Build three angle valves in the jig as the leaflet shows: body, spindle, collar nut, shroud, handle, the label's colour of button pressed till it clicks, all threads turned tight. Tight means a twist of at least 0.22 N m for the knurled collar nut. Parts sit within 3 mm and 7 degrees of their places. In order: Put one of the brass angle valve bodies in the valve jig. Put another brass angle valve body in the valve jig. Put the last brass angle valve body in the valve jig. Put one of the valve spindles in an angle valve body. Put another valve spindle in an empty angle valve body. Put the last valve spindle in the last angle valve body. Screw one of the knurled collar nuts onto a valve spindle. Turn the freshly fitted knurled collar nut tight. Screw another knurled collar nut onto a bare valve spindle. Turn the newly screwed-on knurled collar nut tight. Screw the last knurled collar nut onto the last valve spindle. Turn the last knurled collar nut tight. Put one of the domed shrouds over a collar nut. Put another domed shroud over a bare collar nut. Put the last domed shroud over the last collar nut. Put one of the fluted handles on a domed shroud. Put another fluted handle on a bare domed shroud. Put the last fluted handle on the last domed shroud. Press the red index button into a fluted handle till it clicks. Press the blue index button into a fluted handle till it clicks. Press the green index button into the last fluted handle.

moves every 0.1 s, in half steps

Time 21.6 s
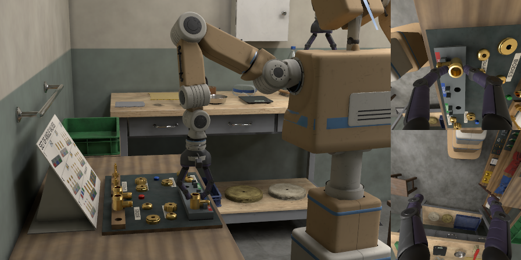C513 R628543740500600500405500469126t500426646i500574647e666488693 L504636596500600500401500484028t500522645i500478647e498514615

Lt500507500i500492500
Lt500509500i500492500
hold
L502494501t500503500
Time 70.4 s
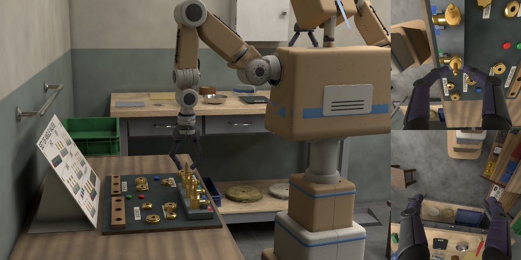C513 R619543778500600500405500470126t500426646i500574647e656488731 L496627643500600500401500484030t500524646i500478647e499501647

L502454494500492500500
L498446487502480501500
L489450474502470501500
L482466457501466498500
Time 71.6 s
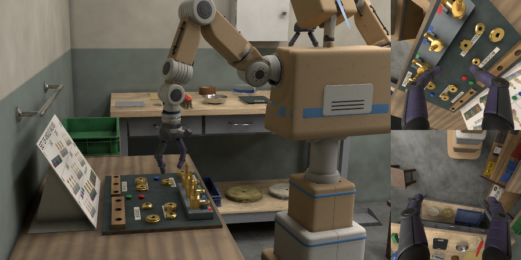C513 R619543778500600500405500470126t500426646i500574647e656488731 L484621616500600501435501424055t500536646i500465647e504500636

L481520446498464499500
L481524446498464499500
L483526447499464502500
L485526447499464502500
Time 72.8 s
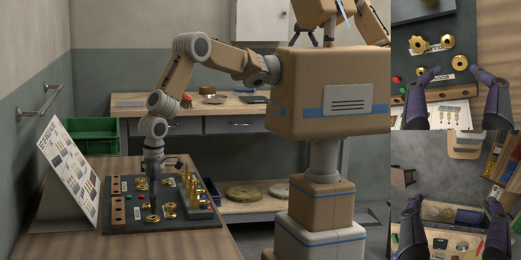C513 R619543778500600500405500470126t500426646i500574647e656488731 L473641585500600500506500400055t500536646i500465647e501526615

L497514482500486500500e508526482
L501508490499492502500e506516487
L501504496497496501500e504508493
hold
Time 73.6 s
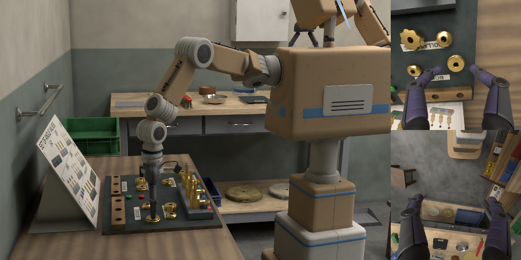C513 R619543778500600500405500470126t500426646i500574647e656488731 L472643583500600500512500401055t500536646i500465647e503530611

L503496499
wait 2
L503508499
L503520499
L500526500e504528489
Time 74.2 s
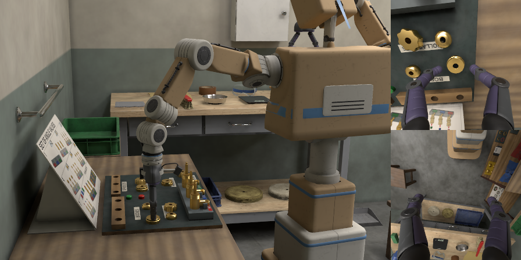C513 R619543778500600500405500470126t500426646i500574647e656488731 L472645583500600500512500401055t500536646i500465647e502532611

L502524501t500494500i500506500e510528482
L504518501t500488500i500512500e509522486
L504510499t500494500i500505500e505516491
Lt500492498i500512497
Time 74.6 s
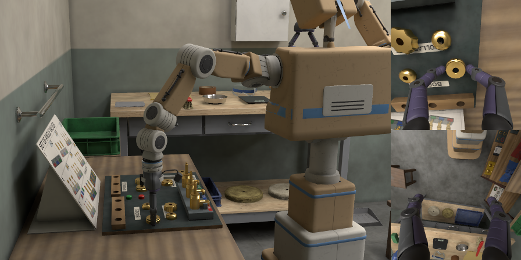C513 R619543778500600500405500470126t500426646i500574647e656488731 L472649583500600500512500401040t500528646i500472647e504536608

L502502501t500483494i500525491
Lt500474489i500538483
Lt500473489i500538483
Lt500473489
Li500538483
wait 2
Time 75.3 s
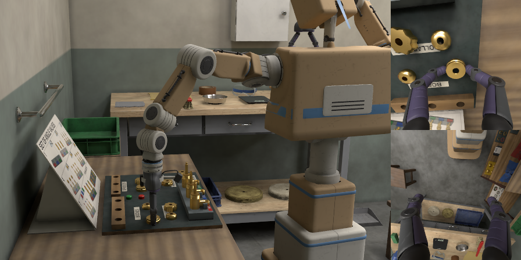C513 R619543778500600500405500470126t500426646i500574647e656488731 L472649583500600500512500401035t500526645i500475645e504536608

L502468501500478500500e515480492
L504434501500450500500e529458486
L514404502500418500500e544434487
L529394509502394501500e550422493
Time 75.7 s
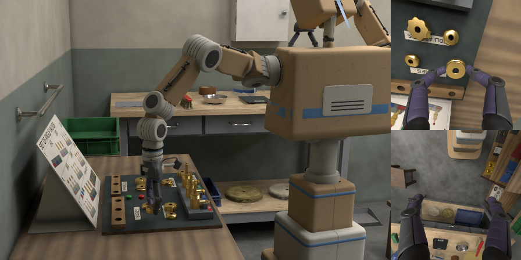C513 R619543778500600500405500470126t500426646i500574647e656488731 L473638583500600500544500410035t500526645i500475646e510527605

R504498499 L550398520502384501500
L569412528500382500500e571420499
L580434533500388500500e538408539
L585452535503396499500e495406576
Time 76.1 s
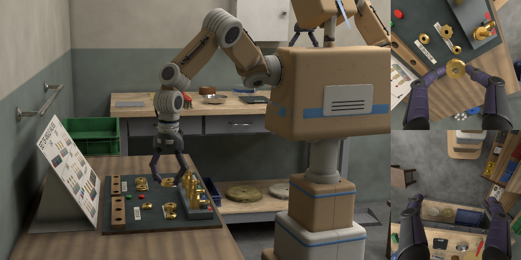C513 R619543778500600500405500470126t500426646i500574647e656488731 L486621589499600499596500472035t500526645i500475646e523509607

L587476538504400499500e479432575
L589496538504400501500e484462552
L567516527502418501500e485490522
L536524513503444499500e484512499
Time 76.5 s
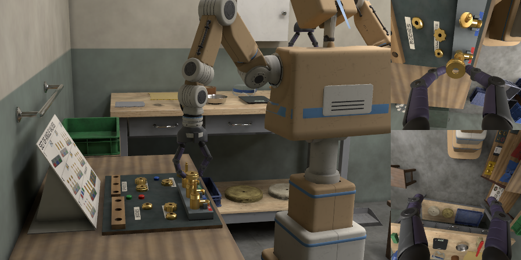C513 R619543779500600500405500470126t500426646i500574647e656488731 L502619596500600499592501538035t500526645i500475646e519499619

L513524504503466499500e488518490
L503514499502482501500e495514490
L503504499500492500500
hold
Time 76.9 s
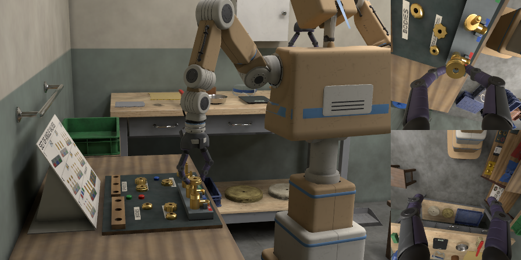C513 R619543778500600500405500470126t500426646i500574647e656488731 L503623596500600500584500554035t500526645i500475646e518501617

hold
hold
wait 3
L503498499
L503502499
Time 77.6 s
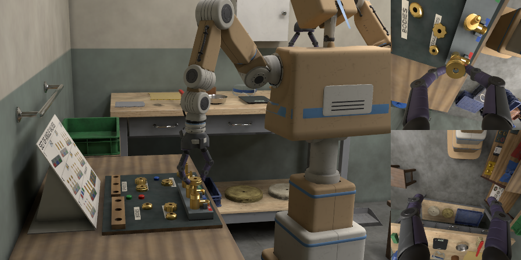C513 R619543778500600500405500470126t500426646i500574647e656488731 L503624596500600500584500554035t500526645i500475646e518502617

L503506499
L503508499
L503508499
L503508499
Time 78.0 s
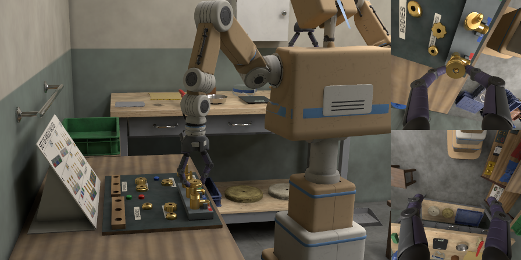C513 R619543778500600500405500470126t500426646i500574647e656488731 L503626596500600500584500554035t500526645i500475646e517503616

L503508499
L503508499
L502508501
L502508501
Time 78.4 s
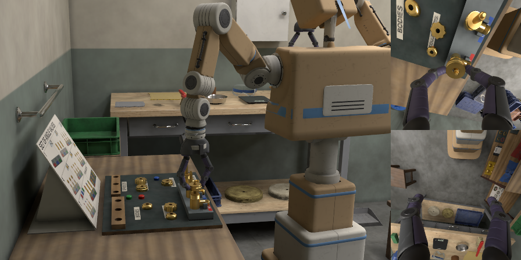C513 R619543778500600500405500470126t500426646i500574647e656488731 L503628597500600500584500554035t500526645i500475646e516505615

L503508499
L503508497
L503508499
L502506501
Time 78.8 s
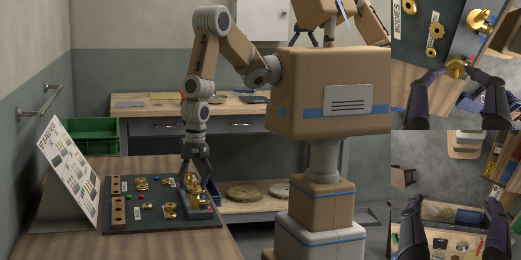C513 R619543778500600500405500470126t500426646i500574647e656488731 L503631596500600500584500554035t500526645i500475646e515507614

L503508499
L503508499
L503508499
L503506499
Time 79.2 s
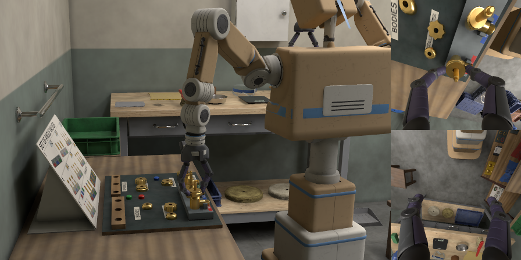C513 R619543778500600500405500470126t500426646i500574647e656488731 L503633596500600500584500554035t500526645i500475646e515509613

L503506499
hold
L503500499
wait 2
L503498499
hold
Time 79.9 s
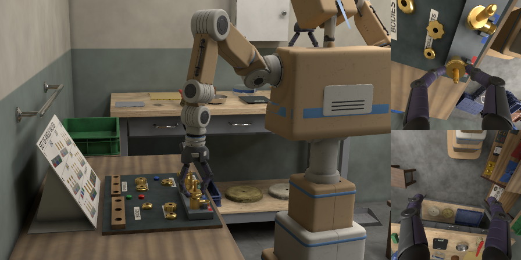C513 R619543778500600500405500470126t500426646i500574647e656488731 L503634596500600500584500554035t500526645i500475646e514510612

hold
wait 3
L502498501500522500500
L502498501500548500500
L502498501502578501500
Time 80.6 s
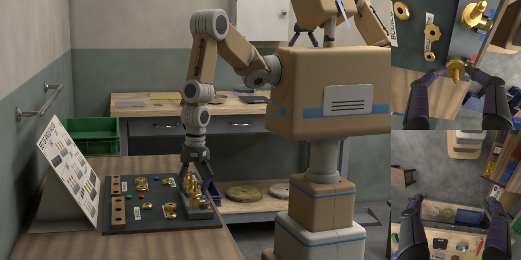C513 R619543778500600500405500470126t500426646i500574647e656488731 L503634596500600500592500539035t500526645i500475646e513510613

L503498499502600501500
L503498499500608500500
L502498501500612500500
L502498501500612500500
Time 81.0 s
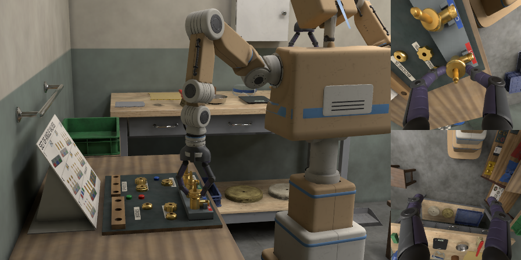C513 R619543778500600500405500470126t500426646i500574647e656488731 L503634596500600500594500466035t500526645i500475646e510510616

L503498499500614500500
L503498499500612500500
L503498499500612500500
L502498501500612500500
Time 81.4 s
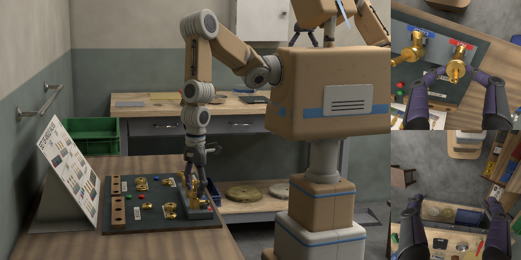C513 R619543778500600500405500470126t500426646i500574647e656488731 L503634596500600500539500408035t500526645i500475646e506511619

L502498501500612500500e476514518
L503498499499612502500
L503498499499612502500
L502498501500614500500
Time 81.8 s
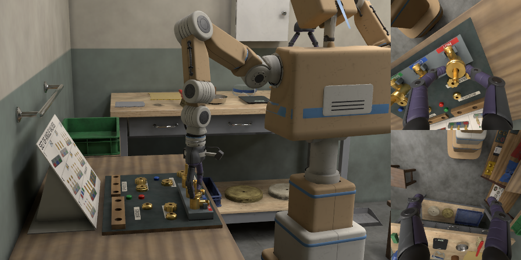C513 R619543778500600500405500470126t500426646i500574647e656488731 L503634596500600500459500409035t500526645i500475646e502513622

L503498499500612500500
L503498499500612500500
L503498499500612500500e489510507
L503498499500612500500e496506501
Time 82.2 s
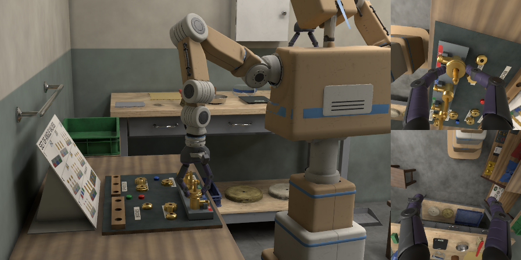C513 R619543778500600500405500470126t500426646i500574647e656488731 L503634596500600500406500467035t500526645i500475646e498515625

L502498501502612501500e499504497
L502498501500610500500e501502498
L503498499499612502500e500502500
L503498499499612502500e500502500
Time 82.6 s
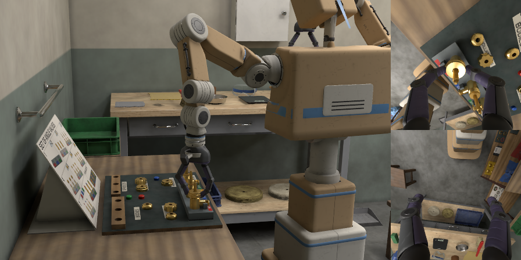C513 R619543778500600500405500470126t500426646i500574647e656488731 L503634596500600500411500545035t500526645i500475646e498515625

L503498499500614500500e501502498
L502498501500614500500e501502498
L503498499500612500500e501502498
L503498499500610500500e501502498
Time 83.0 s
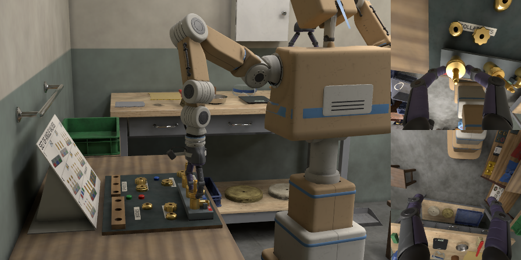C513 R619543778500600500405500470126t500426646i500574647e656488731 L503634596500600500473500596035t500526645i500475646e498515625

L503498499502608501500t500480493i500530488e499502497
L503498499502590501500t500493498i500511497e499504497
L503498499500566500500t500501500i500499500
L503498499500534500500t500503500i500497500
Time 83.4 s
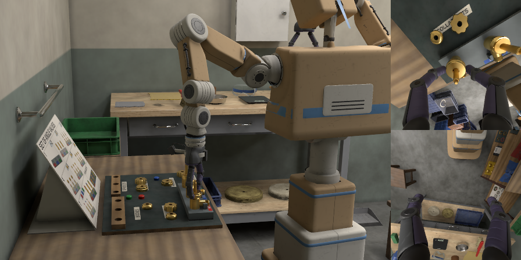C513 R619543778500600500405500470126t500426646i500574647e656488731 L503634596500600500537500593037t500527645i500473646e498516625

Lt500503500i500497500
hold
L503498499500500500500
L502498501500496500500t500501500i500498500
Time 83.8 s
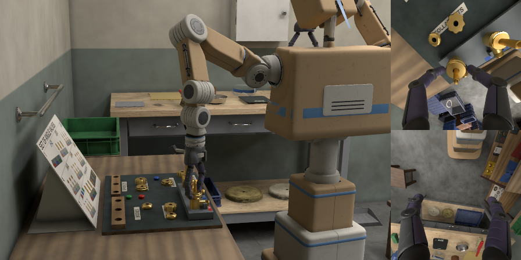C513 R619543778500600500405500470126t500426646i500574647e656488731 L503634596500600500542500591043t500530645i500471646e498516625

L504498501500478500500t500502501i500498501e508496494
L503498499500454500500
L503498499500424500500
L503496499500400500500
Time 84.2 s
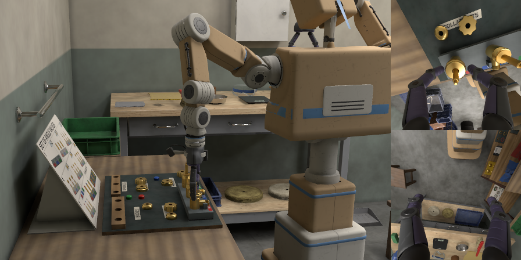C513 R619543778500600500405500470126t500426646i500574647e656488731 L503634597500600500501500600047t500532646i500469647e500515624

L503496499500392500500
L503498499500390500500
L503498499500390500500
L503498499500388500500
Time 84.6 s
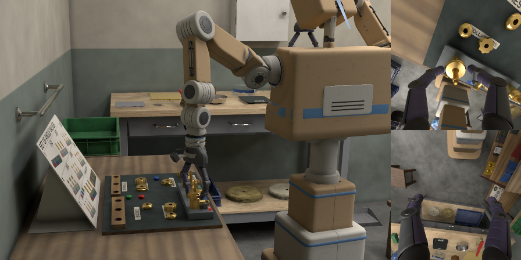C513 R619543778500600500405500470126t500426646i500574647e656488731 L503634596500600500428500570047t500532646i500469647e503513621

L503496499500390500500
L503498499500390500500
L503498499500390500500
L503498499500390500500
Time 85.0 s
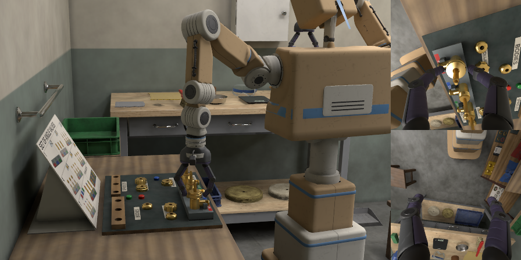C513 R619543778500600500405500470126t500426646i500574647e656488731 L503634597500600501400500496047t500532646i500469647e507511617

L503496499500390500500e522494482
L503496499501390498500
L503498499501390498500
L503498499500388500500
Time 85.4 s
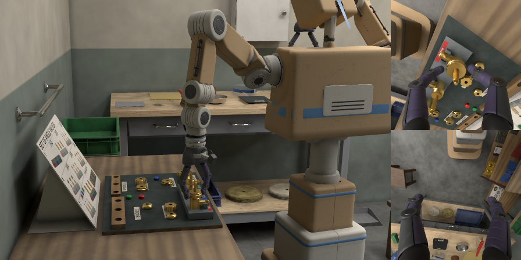C513 R619543778500600500405500470126t500426646i500574647e656488731 L503634596500600500434500425047t500532646i500469647e512510614

L503498499500388500500
L503498499500388500500
L503496499500390500500
L502496501500388500500e509502492
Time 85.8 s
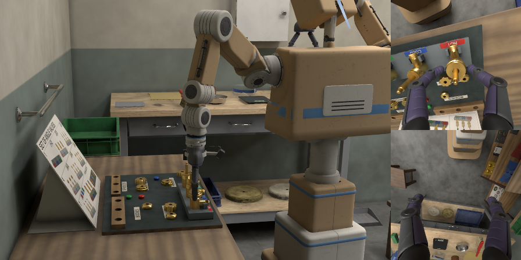C513 R619543778500600500405500470126t500426646i500574647e656488731 L503634596499600500510500400047t500532646i500469647e517510610

L503498499501388498500e501502498
L503498499501390498500e501504498
L503498499500390500500e497502501
L502498501500390500500
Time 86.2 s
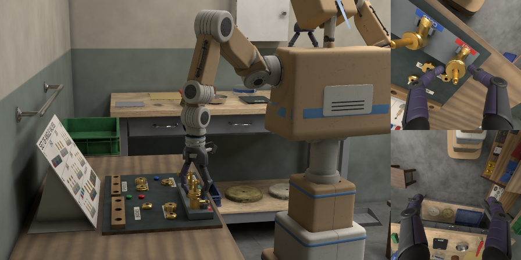C513 R619543778500600500405500470126t500426646i500574647e656488731 L503634596500600500579500438047t500532646i500469647e517510610

L503498499500388500500e496502501
L503498499501388503500e498500499
L503496499499388502500
L502498501500392500500t500495500i500505500
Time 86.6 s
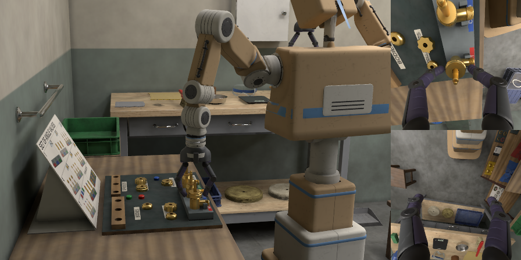C513 R619543778500600500405500470126t500426646i500574647e656488731 L503634596500600500599500514046t500532646i500469647e518510609

L503498499500412500500
L503498499502434501500t500495500i500505500
L503496499500466500500t500494499i500510498
Lt500487496i500521493
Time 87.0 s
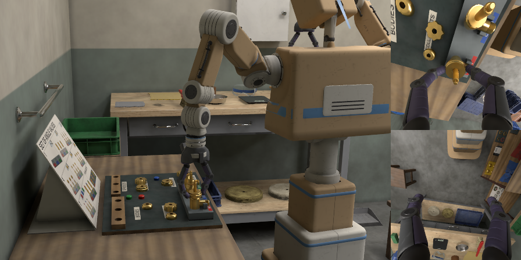C513 R619543778500600500405500470126t500426646i500574647e656488731 L503634596500600500585500552038t500527646i500473647e520511607

Lt500481493i500528489
Lt500484494i500524491
L503496499502504501500t500485495i500522493
L503496499502522501500t500486496i500521494
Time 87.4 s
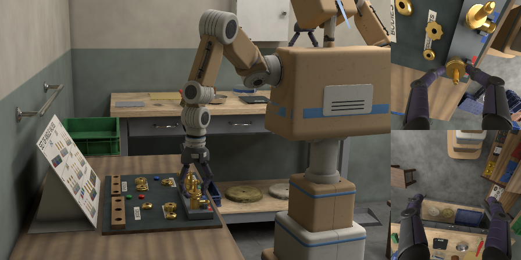C513 R619543778500600500405500470126t500426646i500574647e656488731 L503634596500600501587500549036t500526646i500474646e520511607

L503496499500546500500t500487496i500520494
L503496499500576500500
L503496499500598500500t500488496i500519494
L503496499499606502500t500488497
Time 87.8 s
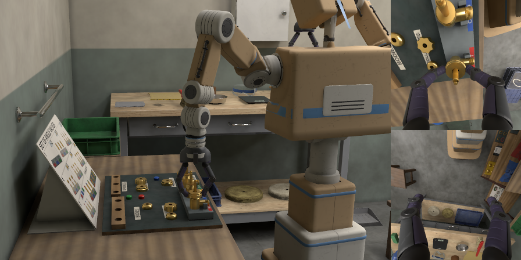C513 R619543778500600500405500470126t500426646i500574647e656488731 L503634596500600500600500494036t500526646i500474646e518510609

L503496499499612502500i500518495
L503498499500612500500
L502498501500612500500
L502496501500610500500
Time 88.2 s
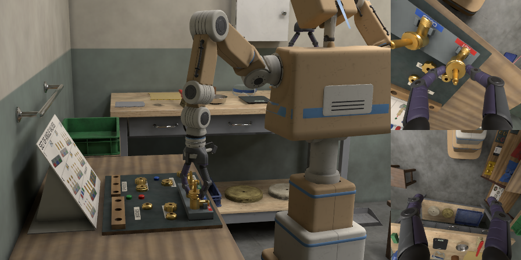C513 R619543778500600500405500470126t500426646i500574647e656488731 L503634596500600500564500423036t500526646i500474647e514510612

L503496499500612500500t500489497i500516495
L503498499500610500500t500490497i500515496
L503498499499610502500
L503498499499612502500t500491497i500514496
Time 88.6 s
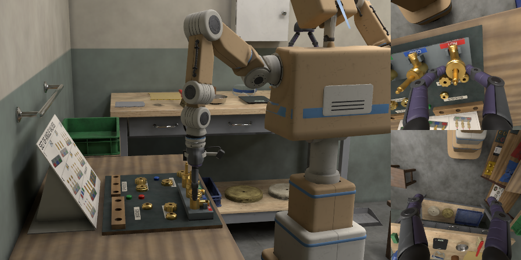C513 R619543778500600500405500470126t500426646i500574647e656488731 L503634596500600500490500401036t500526646i500474647e509511616

L503496499500612500500
L503496499500612500500
L503498499500610500500t500489497i500516495
L503498499500610500500i500517495
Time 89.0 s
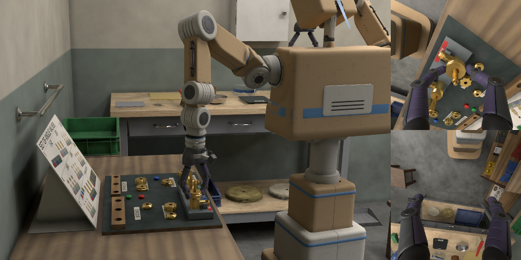C513 R619543778500600500405500470126t500426646i500574647e656488731 L503635596500600500421500439036t500526646i500474646e505512619

L503496499499610502500t500488497
L503496499499612502500
L504498499500612500500
L504498499500610500500t500489497
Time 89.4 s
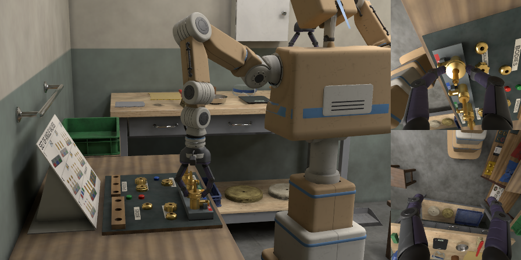C513 R619543778500600500405500470126t500426646i500574647e656488731 L503635596500600500401500515036t500526646i500474646e501514622

L503496499500612500500e489508509
L503496499500610500500t500490497i500515496e494504505
L503498499500610500500e498502499
L503498499502610501500i500514496e501502498
